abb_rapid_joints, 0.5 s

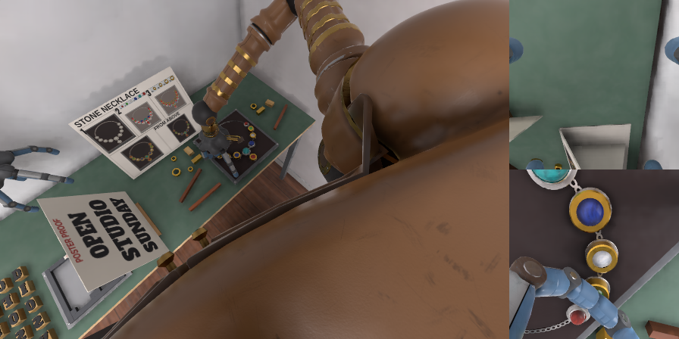R joints 37 94 -130 121 71 -54 -2, 508 -161 32, 0 0 -100, 0 100 0, 0, tips 0 -8 156, 132 0 168, 0 6 156, -131 0 169. L joints 60 72 -84 83 82 -88 -111, 737 418 166, 2 -20 -98, 68 72 -14, 190, tips 0 105 179, 105 0 179, 0 -105 179, -105 0 179. Torso joints 448. Base. Camera 82 -34 808, 31 -25 -92, -61 -79 0
T_ROB_R: MoveAbsJ [37.2,94.1,-130.2,120.6,70.5,-53.7,-1.9], vmax, fine, tool0;
T_ROB_R: g_MoveTo 0.0;
T_ROB_R: Set_thumb [0.0,-8.2,156.4];
T_ROB_R: Set_index [131.5,-0.2,168.4];
T_ROB_R: Set_middle [-0.2,5.6,156.0];
T_ROB_R: Set_ring [-130.9,0.5,169.1];
T_ROB_L: MoveAbsJ [60.1,72.3,-84.1,83.3,82.1,-87.8,-111.1], vmax, fine, tool0;
T_ROB_L: g_MoveTo 190.3;
T_ROB_L: Set_thumb [0.0,105.0,179.0];
T_ROB_L: Set_index [104.9,0.0,178.8];
T_ROB_L: Set_middle [0.0,-104.9,178.8];
T_ROB_L: Set_ring [-104.9,0.0,178.8];
Set_torso [447.6];
Set_base [0.0,0.0,0.0];

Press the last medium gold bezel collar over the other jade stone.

T_ROB_R: MoveAbsJ [37.8,95.0,-129.3,121.8,71.5,-54.1,-2.1], vmax, fine, tool0;
T_ROB_R: g_MoveTo 16.3;
T_ROB_R: Set_thumb [0.0,-18.4,163.4];
T_ROB_R: Set_index [145.5,-0.2,157.7];
T_ROB_R: Set_middle [-0.2,18.0,163.3];
T_ROB_R: Set_ring [-146.1,0.5,157.9];
T_ROB_L: MoveAbsJ [60.3,72.4,-84.1,83.7,82.1,-87.9,-110.9], vmax, fine, tool0;
T_ROB_L: g_MoveTo 190.1;
T_ROB_L: Set_thumb [0.0,105.1,179.0];
T_ROB_L: Set_index [104.8,0.0,179.3];
T_ROB_L: Set_middle [0.0,-104.8,179.3];
T_ROB_L: Set_ring [-104.8,0.0,179.3];
Set_base [0.1,0.2,0.0];
